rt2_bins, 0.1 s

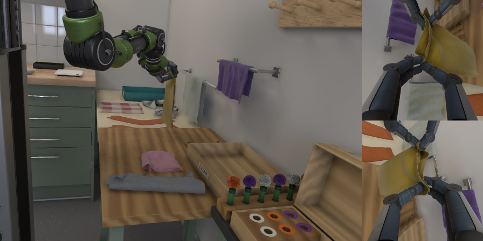R 464 295 291, 69 59 -42, 54 -4 84, 0, tips 0 -5 142, 12 7 145, -12 7 145. L 464 393 295, 76 -54 -37, -44 -1 -90, 0, tips 0 5 141, 12 -7 144, -12 -7 145. Camera 199 -919 455, 25 93 -28, 97 -23 10

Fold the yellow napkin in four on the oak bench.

0 127 128 128 128 128 128 255 128 128 128 128 128 128 128 128 128 128 128 128 128 128 128 255 128 128 128 128 128 128 128 128 128
